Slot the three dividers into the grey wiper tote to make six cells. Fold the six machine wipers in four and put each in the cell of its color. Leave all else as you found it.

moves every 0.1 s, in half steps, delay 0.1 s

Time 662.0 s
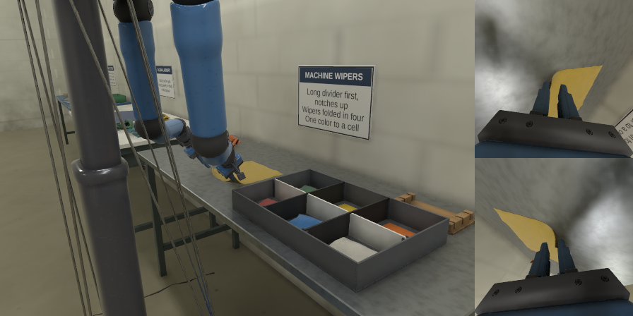C516 R491614579515572567429555457020e479548463 L463614624554583517571445543020e423551536

R498452491493500511500 L498454494499496514500
R508450494492500512500 L508452494498496517500
R516454492492500512500 L515456493500496516500
R527464486493502508500 L522466490499496511500
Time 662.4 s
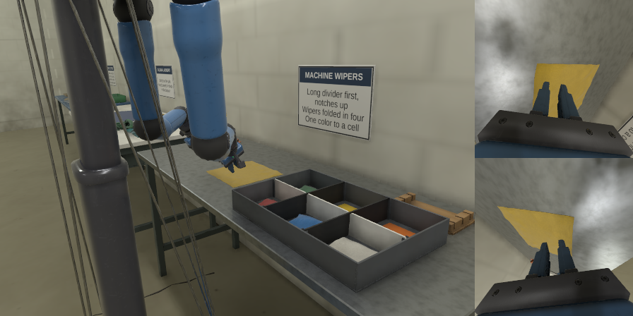C516 R492603577508577563424546454020e480548461 L464604623543588518576454546020e423551534

R536472478495502504500 L531476485499498508500
R541476472494504502500 L536482481501498507500
R544478469494504502500 L536486478502498506500
R546480468495504504500 L535488477502498506500
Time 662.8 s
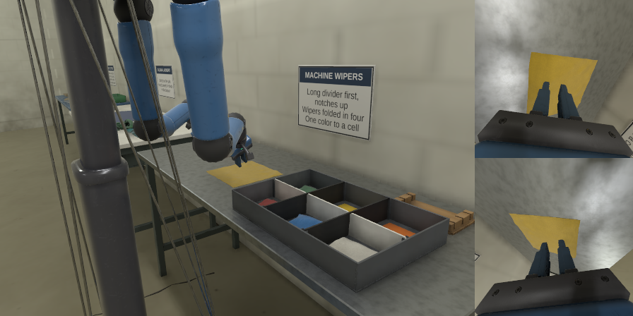C516 R501598572508580560422542454020e482549458 L472600619537591519578458547020e422551533

R546482468495504504500 L536488478501498507500
R546482468494504502500 L538486480499498506500
R546480471494504502500 L538486480499500506500
R546480471496504501500 L536488478501498507500
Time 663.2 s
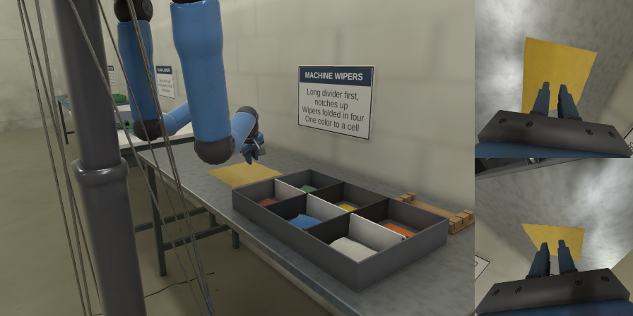C516 R511594564507582556420538454020e483549455 L480597614532593520579462548020e422551533

R546480468496504501500 L536488478502498506500
R545480466494504502500 L536488478502498506500
R546480468494504502500 L536488478499498506500
R546480468494504502500 L536488478499498506500
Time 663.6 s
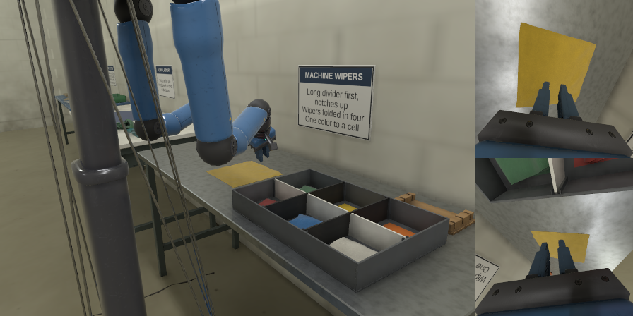C516 R520590558508584553418536455020e484549454 L487594610528594522580465549020e423551533

R546482468494504502500 L538488480501498507500
R546480468494504502500 L536488478501498507500
R546480468494504502500 L536488478501498507500
R544480469494504502500 L536486478501498507500
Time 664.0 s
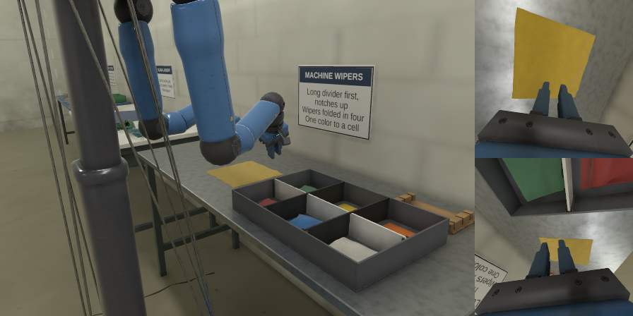C516 R530585551507587549416532456020e486549454 L495592605522595523581469550020e426551536

R546480468494504502500 L536486478501498507500
R546480468494504502500 L536488478
R544482469494504502500 L535488479501498504500
R538484474 L530488483501498507500
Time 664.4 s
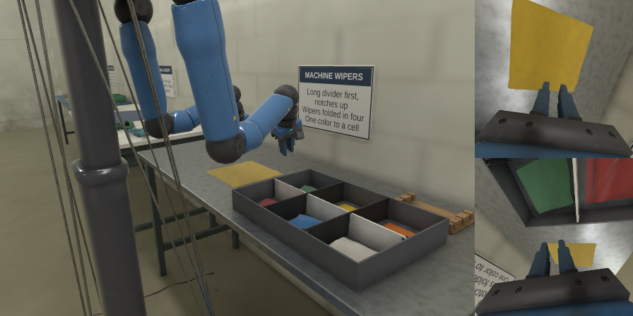C516 R542581543507589545414528458020e490549456 L504589600517596524581473551020e432550539

R531486478497502503500 L527490486499500506500
R525490483 L520494489500500503500
R517492489497502500500 L514494491
R508496494
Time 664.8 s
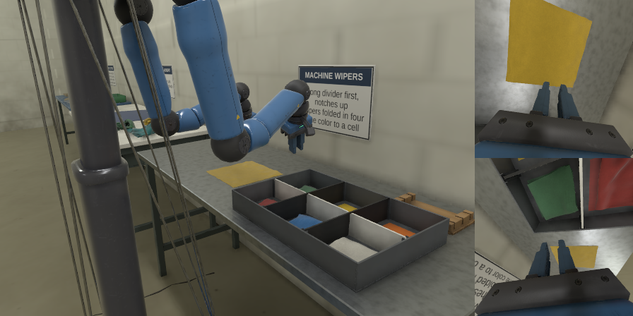C516 R547578539506590543413526458020e493548456 L509587597514596524582475552020e435549541

hold
hold
hold
R502498496504502502528 L505506496504500505538
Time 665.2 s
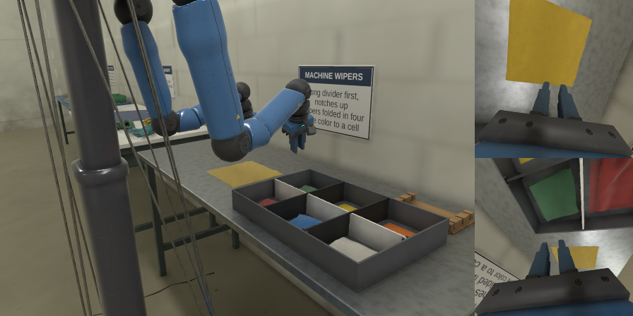C516 R548578539507590543413526458020e493548456 L509587597514596524582475552020e435549541

R505498491509502505500 L508514491506498511500
R509498485513500507500 L513520487509498514500
R510498481518500509500 L516526485513498516500
R512498477523502512500 L519534479515498521500
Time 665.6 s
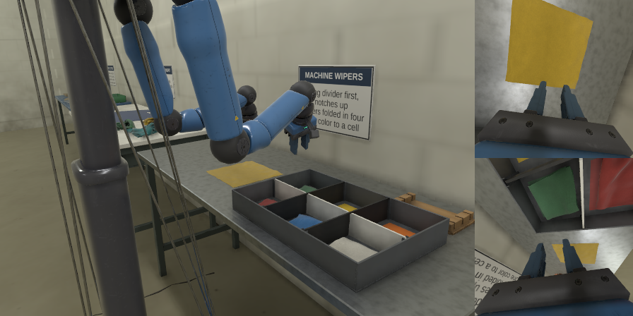C516 R549578536503587550412526461043e492549454 L511591595506595530583479551038e438549541

R516496472527502514500 L521538478517498525500
R516496472528502516500 L519540482517496525500
R515494475525502518500 L513542487517496525500
R514494479522500524500 L505540493516498523500
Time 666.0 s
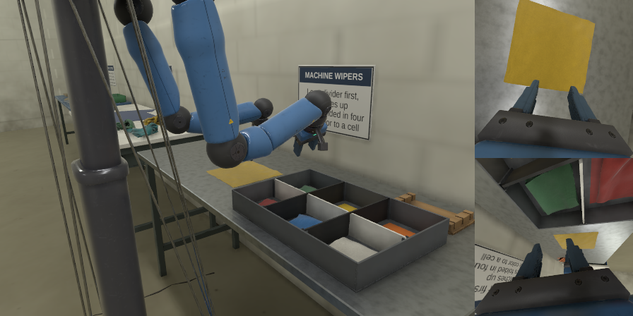C516 R553577530494573568408522468048e490550448 L516601591485589543585489551058e448547541

R510494481519498526500 L500538500515498521500
R509492482517498527500 L498538504516498520500
R509492482517498527500 L497538505516498520500
R510490481520500525500 L495540507512498518500
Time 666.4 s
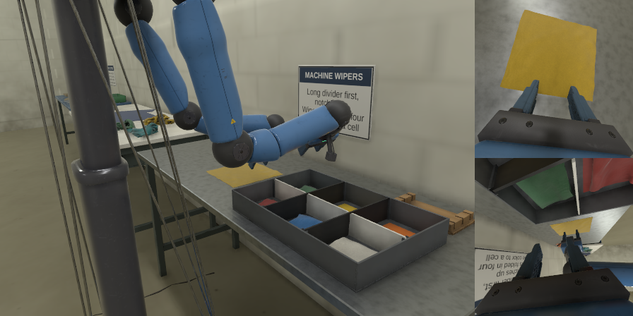C516 R555575526479560577405507469048e495549448 L515609591470579554585497552058e457543541

R508488481520502522500 L493542508510498515500
R505488483519502513500 L493540508506500508500
R501490486515504506500 L495536507
R500492490511504504500 L494530505
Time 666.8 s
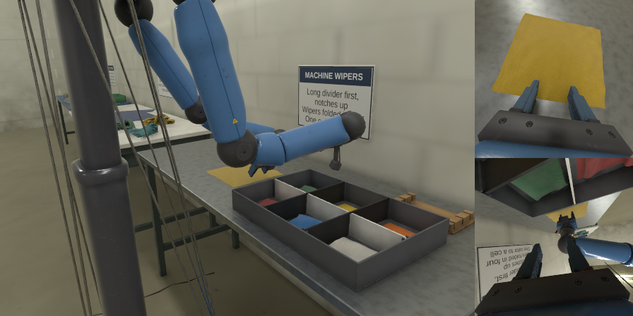C516 R556573522474546585404500471048e496549446 L514618593464574557585500552058e465539543

R499492493508502504500 L494520505
L497512503
hold
hold
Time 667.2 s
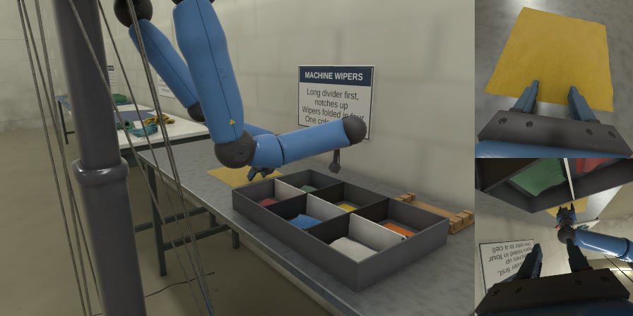C516 R556572521475542587404500472048e495549446 L513621594465574557585500552058e467538543

hold
hold
L498500501
L500502500
L500504500
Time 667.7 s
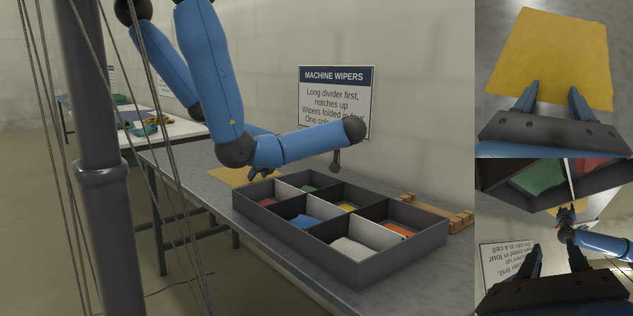C516 R556572521474542587404500472048e495549446 L514622594465574557585500552058e467538544

hold
hold
hold
L500506500
hold
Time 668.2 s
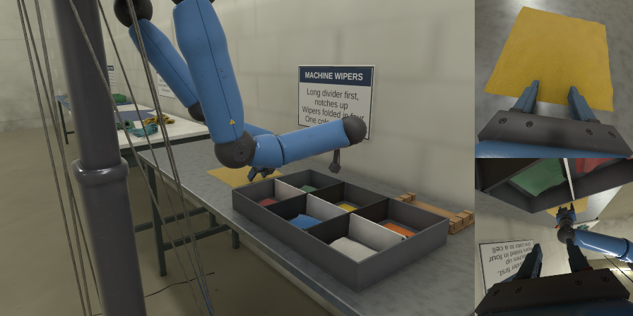C516 R556572521475542587404500472048e495549446 L514622594465574558585500552058e468538544

L497504500
hold
hold
L497506500
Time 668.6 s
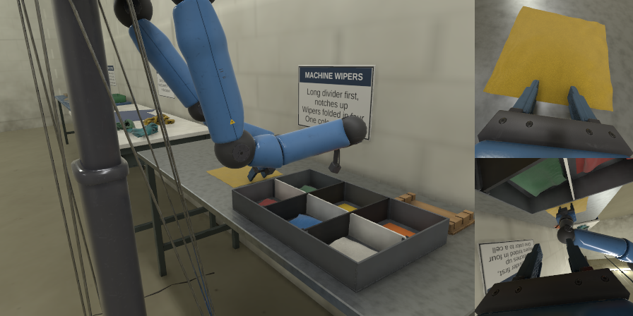C516 R556572521475542587404500472048e495549446 L514622594465574558585500552058e467538544

hold
hold
L498506501498500501490
hold
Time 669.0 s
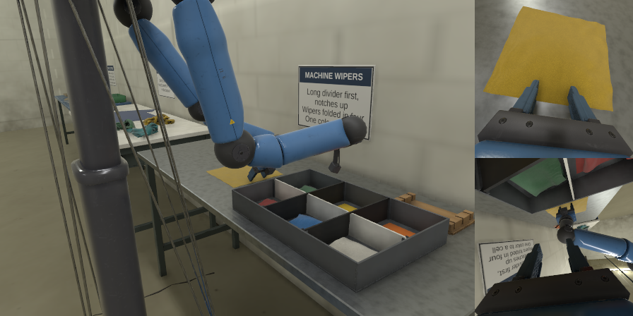C516 R556572521475542587404500472048e495549446 L514622594465574558585500552058e468538544

hold
hold
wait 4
L497506500500500500490
hold
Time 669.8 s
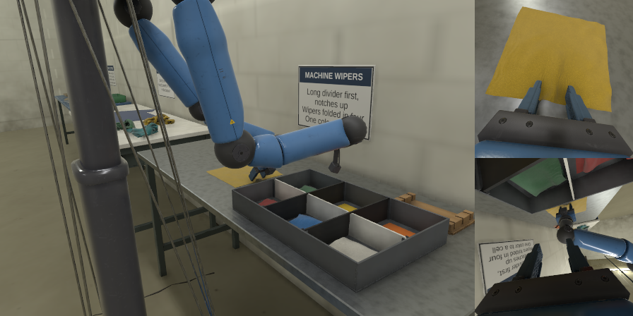C516 R556572521475542587404500472048e495549446 L514622594465574558585500552048e468538544

hold
L497506500497500500500
hold
L496506501500500500497
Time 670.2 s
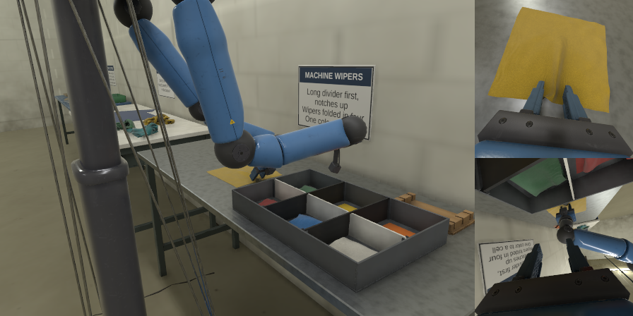C516 R556572521475542587404500472048e495549446 L514622594465574557585500552038e468538544

hold
hold
hold
hold
L497506500497500500490
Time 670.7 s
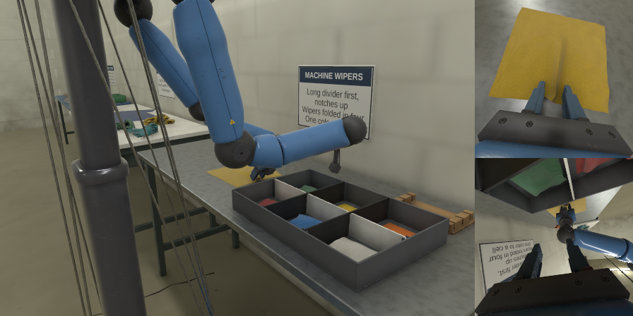C516 R556572521475542587404500472048e495549446 L514622594465574558585500552035e468538544

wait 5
L496506501500500500490
hold
hold
hold
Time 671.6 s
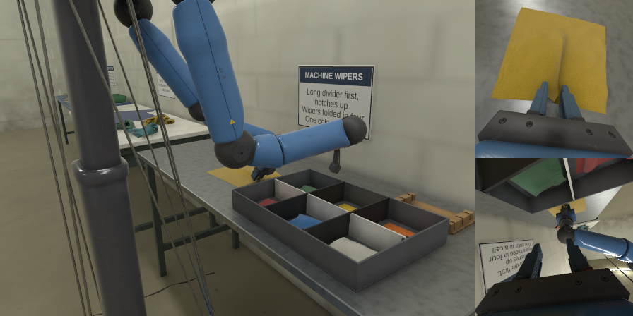C516 R556572521475542587404500472048e495549446 L514622594465574558585500552025e467538544

L497506500498500501497
hold
hold
hold
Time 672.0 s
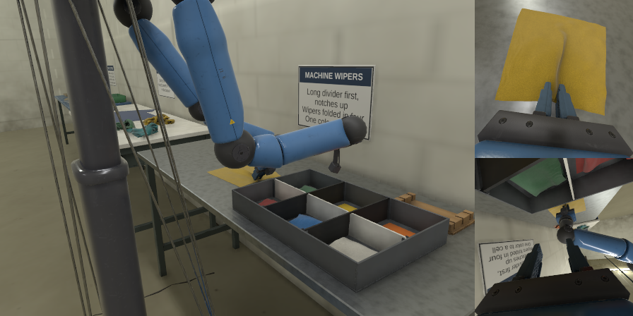C516 R556572521475542587404500472048e495549446 L514622594465574557585500552014e468538544

hold
L497506500500500500493
L497504500500500500493
L498506501499500498495
L498506501
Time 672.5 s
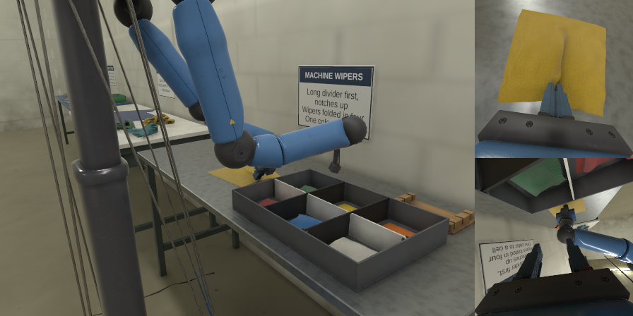C516 R556572521475542587404500472048e495549446 L514622594465574558585500552004e468538544

hold
hold
L497504500498500501500
L497506500
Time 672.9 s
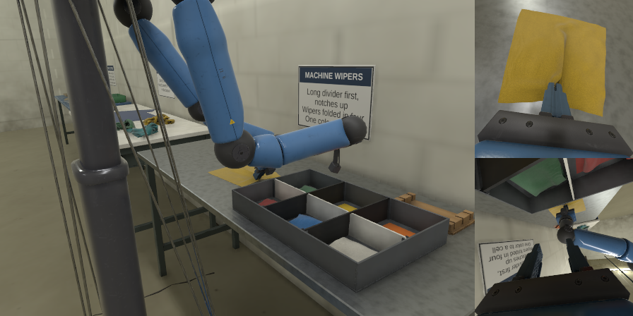C516 R556572521475542587404500472048e495549446 L514622594465574557585500552002e467538544

hold
hold
hold
hold
L498496501499502498500
